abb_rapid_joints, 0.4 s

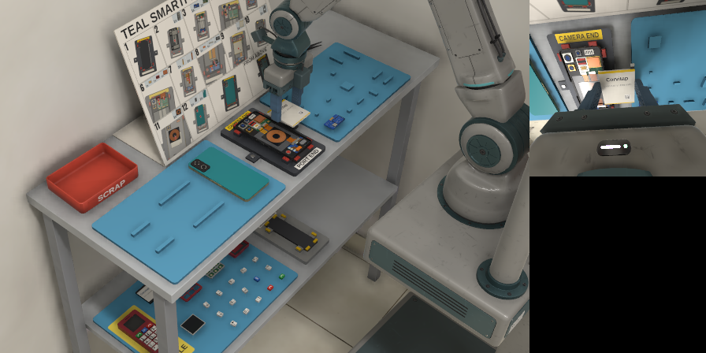R joints -2 27 8 115 -5 39 9, 503 67 54, -1 0 -100, 7 -100 0, 61. Torso joints 493. Base. Camera -347 1124 1134, 47 -55 -69, -74 -67 4
MoveAbsJ [-2.1,26.7,7.9,114.9,-5.3,39.4,9.2], vmax, fine, tool0;
g_MoveTo 60.8;
Set_torso [493.4];
Set_base [0.0,0.0,0.0];

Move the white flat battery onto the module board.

MoveAbsJ [9.8,29.5,8.4,110.0,-6.3,41.7,-1.8], vmax, fine, tool0;
g_MoveTo 52.9;
Set_base [-0.2,0.0,0.0];
